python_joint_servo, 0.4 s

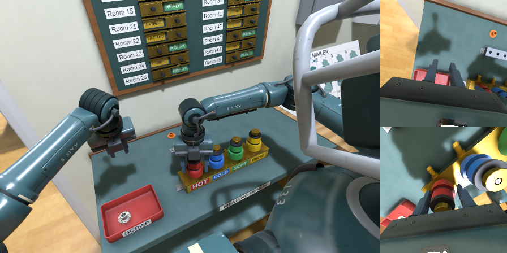R joints 99 0 -94 82 -80 86 -76, 417 87 66, -1 2 -100, -38 -92 -1, 61. L joints 106 62 -88 108 -94 88 -130, 494 293 162, 37 2 -93, 6 -100 0, 29. Torso joints 265. Base. Camera 7 243 552, 76 -28 -59, -39 -92 -7
right.servo_j([1.724, 0.004, -1.644, 1.439, -1.392, 1.505, -1.323])
right.gripper.move(0.061)
left.servo_j([1.852, 1.080, -1.543, 1.893, -1.648, 1.542, -2.270])
left.gripper.move(0.029)
torso.move(0.265)
base.move(0.000, 0.000, 0.000)

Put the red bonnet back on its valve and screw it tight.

right.servo_j([1.702, -0.001, -1.619, 1.431, -1.416, 1.537, -2.120])
right.gripper.move(0.045)
left.servo_j([1.853, 1.079, -1.543, 1.893, -1.647, 1.543, -2.270])
